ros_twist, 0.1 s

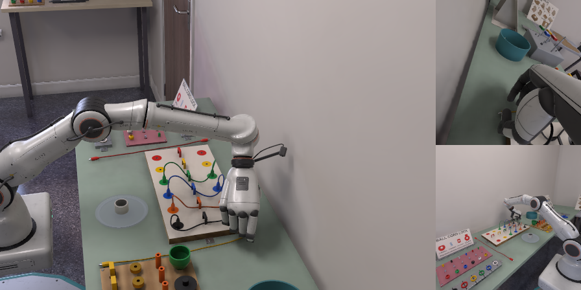R 745 -265 22, 11 -5 -99, -40 -92 0, 9, tips 25 45 154, 25 88 157, 9 61 105, -14 57 94, -30 55 85. Base. Camera 313 -1278 1002, 25 81 -53, 96 -28 4

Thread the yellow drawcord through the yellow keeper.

twist: {linear: {x: 0.005, y: 0.019, z: -0.057}, angular: {x: 0.00, y: 0.01, z: 0.07}}
gripper: {position: 0.008}
thumb: {thumb_x: 0.000, thumb_y: 0.000, thumb_z: 0.000}
index: {index_x: 0.000, index_y: 0.000, index_z: 0.000}
middle: {middle_x: 0.000, middle_y: 0.000, middle_z: 0.000}
ring: {ring_x: 0.000, ring_y: 0.000, ring_z: 0.000}
little: {little_x: 0.000, little_y: 0.000, little_z: 0.000}
cmd_vel: {linear: {x: 0.000, y: 0.000}, angular: {z: 0.00}}
